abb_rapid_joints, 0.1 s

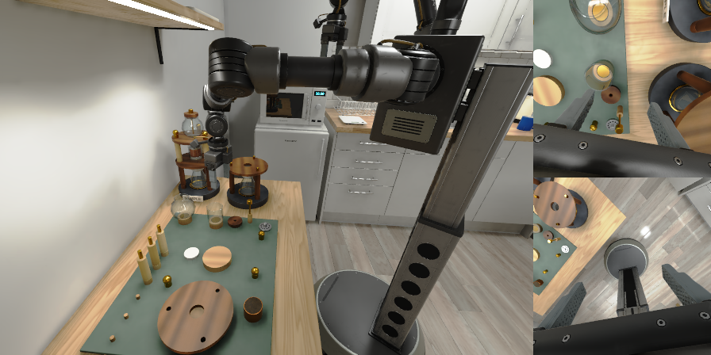R joints 158 3 -124 111 -35 54 -156, 385 -38 1327, 0 0 -100, 0 -100 0, 110. L joints 93 43 -118 85 -65 5 -31, 552 391 941, 0 0 -100, 29 -96 0, 77. Torso joints 834. Base. Camera -37 895 1361, 53 -71 -47, -79 -61 3
T_ROB_R: MoveAbsJ [158.5,3.4,-123.7,110.8,-35.0,54.3,-155.6], vmax, fine, tool0;
T_ROB_R: g_MoveTo 110.0;
T_ROB_L: MoveAbsJ [93.3,42.8,-117.8,84.5,-65.0,4.8,-31.2], vmax, fine, tool0;
T_ROB_L: g_MoveTo 77.2;
Set_torso [834.5];
Set_base [0.0,0.0,0.0];

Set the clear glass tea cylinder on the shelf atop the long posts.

T_ROB_R: MoveAbsJ [158.4,3.3,-123.7,110.9,-35.0,54.2,-155.6], vmax, fine, tool0;
T_ROB_L: MoveAbsJ [89.1,45.3,-119.1,80.9,-60.7,3.9,-36.2], vmax, fine, tool0;
